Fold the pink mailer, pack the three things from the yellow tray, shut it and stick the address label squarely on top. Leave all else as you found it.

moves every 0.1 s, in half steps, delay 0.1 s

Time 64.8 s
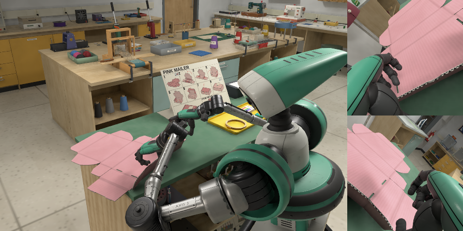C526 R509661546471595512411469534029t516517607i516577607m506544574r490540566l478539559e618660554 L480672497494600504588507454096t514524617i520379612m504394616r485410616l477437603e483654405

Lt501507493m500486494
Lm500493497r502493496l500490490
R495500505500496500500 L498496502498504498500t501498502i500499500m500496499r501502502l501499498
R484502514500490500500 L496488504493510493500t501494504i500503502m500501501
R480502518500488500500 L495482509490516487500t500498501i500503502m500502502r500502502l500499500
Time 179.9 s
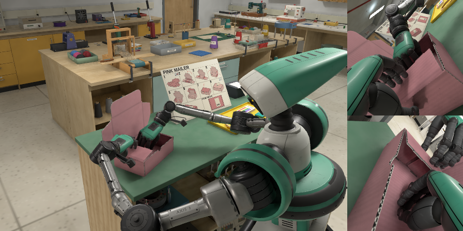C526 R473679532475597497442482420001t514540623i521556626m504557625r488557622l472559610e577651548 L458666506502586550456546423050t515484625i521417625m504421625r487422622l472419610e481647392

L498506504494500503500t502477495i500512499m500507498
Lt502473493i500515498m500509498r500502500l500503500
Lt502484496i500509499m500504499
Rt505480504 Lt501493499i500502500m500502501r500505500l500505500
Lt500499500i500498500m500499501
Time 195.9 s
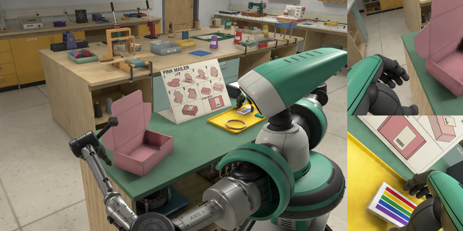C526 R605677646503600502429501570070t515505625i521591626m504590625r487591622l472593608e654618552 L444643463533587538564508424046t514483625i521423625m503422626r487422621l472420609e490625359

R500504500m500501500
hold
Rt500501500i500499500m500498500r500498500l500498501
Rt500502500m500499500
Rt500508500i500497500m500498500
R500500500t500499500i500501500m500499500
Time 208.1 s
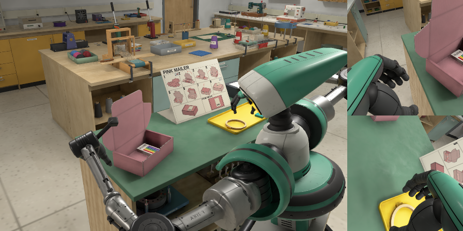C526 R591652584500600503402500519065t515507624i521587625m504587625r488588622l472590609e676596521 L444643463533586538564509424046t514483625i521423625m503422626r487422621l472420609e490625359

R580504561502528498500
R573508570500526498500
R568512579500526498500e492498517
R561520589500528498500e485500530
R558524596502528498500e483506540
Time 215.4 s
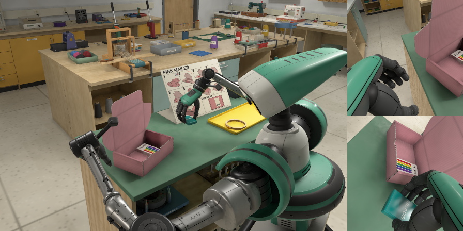C526 R516652558499600503418501443043t515519624i521577626m504578625r488576622l473574609e608640562 L444643463533587538564508424046t514483625i521423625m503422626r487422621l472420609e490625359

R407500432500474502500
R409500432500476502500
R411500430500478502500
R411502426500478502500
R410504424500478502500
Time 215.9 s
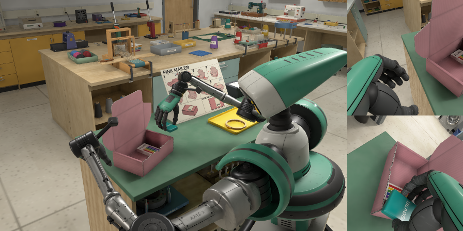C526 R493652540498600502432500427043t515519624i521577626m504578625r488576622l473574609e582639555 L444643463533587538564508424046t514483625i521423625m503422626r487422621l472420609e490625359

R412506422500478502500
R414510422500478502500
R419514427500480502500
R426518434500484502500
R446528454500488502500
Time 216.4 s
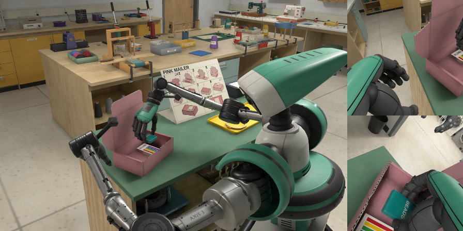C526 R472655521498600501446500416043t515519624i521577626m504578625r488576622l473574609e561634541 L444643463533587538564508424046t514483625i521423625m503422626r487422621l472420609e490625359

R469542475e477500475
R487564495500498502500t502514498i498490498e499518494
R496580502
R500584504
R500570502
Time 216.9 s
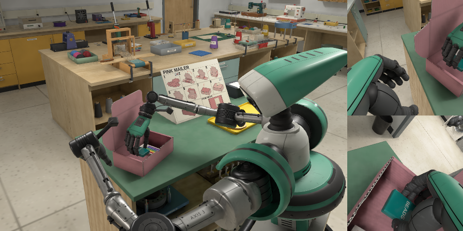C526 R467669518497600502449500414043t516519624i520577625m504577625r488576622l473574609e559637537 L444643463533587538564508424046t514483625i521423625m503422626r487422621l472420609e490625359

R500548500
R502528500
R502512500t500514497r500498500
hold
hold
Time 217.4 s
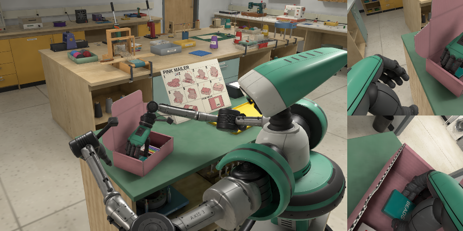C526 R467678518497600502449500414043t516519624i520577625m504577625r487575622l473574609e560643537 L444643463533587538564509424046t514483625i521423625m503422626r487422621l472420609e490625359

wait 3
R500502500500500498500t500507499i500495500m500498500r500499500
Rt501500500i500499500m500499500r500499500
Rt500499500i500501500m500501500r500501500l500501500
Rt500499500i500502500m500502500r500502500l500502500
Rt500498500i500502500m500503500r500503500l500503500
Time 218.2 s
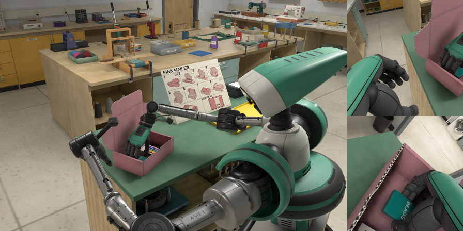C526 R467679518497600501449500414046t516517624i520578625m504578625r487576622l473575609e560643536 L444643463533587538564508424046t514483625i521423625m503422626r487422621l472420609e490625359

Ri500503500m500503500r500503500l500503500
Rt500498500i500502500m500501500
Rt500498500i500501500r500503500l500504500
Rt499496500i501502500m500502500r500504500l500505500
R500498500t499496500r500504500l500505500
Rl500504500
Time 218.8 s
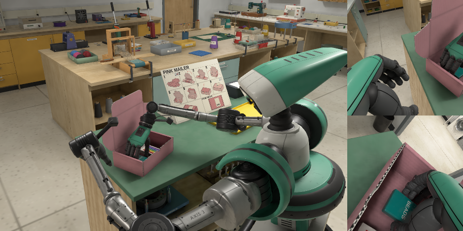C526 R467679518498600501449500414055t516512624i520582625m504582625r487582622l473582609e560643536 L444643463533587538564508424046t514483625i521423625m503422626r487422621l472420609e490625359

Rl500503500
R502496500t500499500m500501500l500503500
R502490500
R502468500
R502436498
R508408499
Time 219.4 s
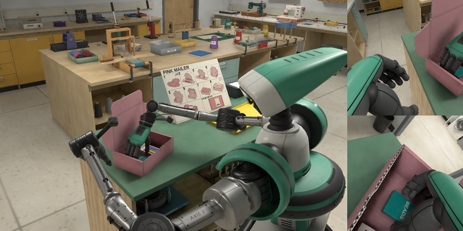C526 R468675518498600501449500414057t515511624i521583625m504583625r487583622l473586609e560640537 L444643463533587538564508424046t514483625i521423625m503422626r487422621l472420609e490625359

R520394502
R533412506
R544448511
R554480516500504498500m500499500l500499500e543510541
R563492523500506498500
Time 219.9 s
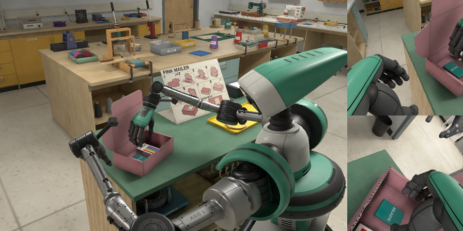C526 R475656520497600502449500414057t515511624i521583625m504583625r487583622l473586609e564636543 L444643463533586538564509424046t514483625i521423625m503422626r487422621l472420609e490625359

R574492528500506498500t500503500i500499500r500499500l500498500
R582492533500508500500t500508500i500496500m500499500
R591494538500510500500t500502500i500499500r500497500l500498500
R598496543498512498500t500505500i500497500m500497500r500498500
R600496547498512498500t500499500m500498500r500498500l500499500
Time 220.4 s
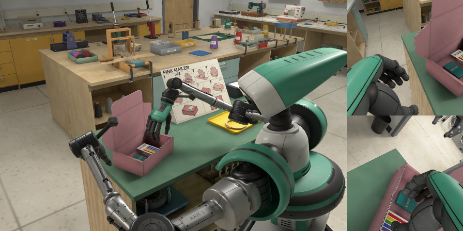C526 R494654528497600503442500418051t515515624i521581625m504582625r487582622l473583609e584642555 L444643463533586538564509424046t514483625i521423625m503422626r487422621l472420609e490625359

R603496550498514498500t500502500m500499500r500498500l500498500
R603496552500514498500t500507500i500496500m500499500r500497500l500497500e610498529
R605496554500514498500t500501500i500499500
R603496554500514498500t500505500i500496500m500497500r500497500l500497500
R603498554498516498500t500498500i500499500m501500500
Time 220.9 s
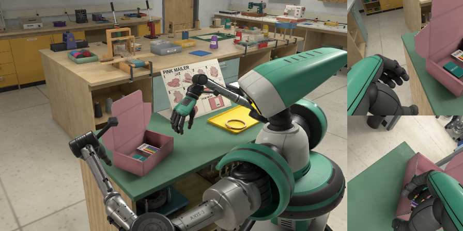C526 R520653541497600503433500426044t515519624i521577625m504579625r487578622l473580609e611642562 L444643463533586538564509424046t514483625i521423625m503422626r487422621l472420609e490625359

R601496556498516498500t500504500i500497500m500499500r500498500l500498500
R602496558500516498500t500498500i500499500m500497500
R602498560500516498500t500499500m500499500r500498500l500498500
R602500562498516500500t500504500i500497500m500499500
R602498562500516500500t500501500i500498500m500498500r500498500
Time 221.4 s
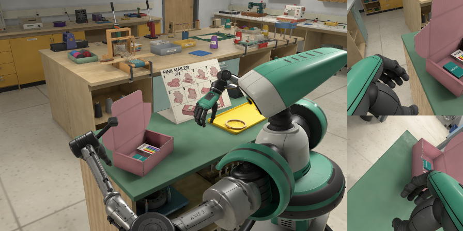C526 R543652553498600503424500435041t515520624i521575625m504576625r487576622l473578609e636635560 L444643463533586538564508424046t514483625i521423625m503422626r487422621l472420609e490625359

R600496563500516498500t500503500m500498500l500499500e604362439
R596496563500518498500t500506498i500496499m500496499r500498500l500498500e575378435
R595496567500518500500t500499500i501500500m500497500l500499500
R591500568500516500500m500498500
R585500569500514500500
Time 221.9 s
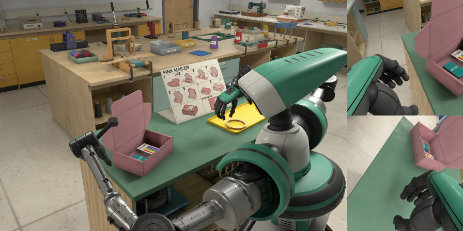C526 R567652569498600503416500446032t516525624i521571625m504573625r487573622l473575609e660606546 L444643463533586538564508424046t514483625i521423625m503422626r487422621l472420609e490626359

R577506569500514498500i500501500
R571514574500514498500
R564524581500516498500
R559532588502516498500
R555538590502514498500
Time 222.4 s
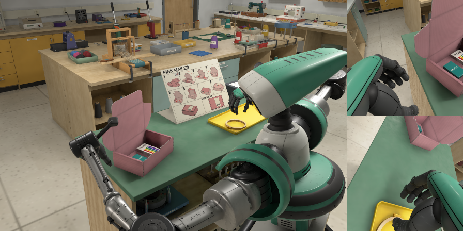C526 R587655590498600503409500459037t515521624i521573625m504573625r487573622l473575609e664603541 L444643463533586538564509424046t514483625i521423625m503422626r487422621l472420609e490625359

R553540592502514498500
R541534574500512498500
R521518540
hold
hold
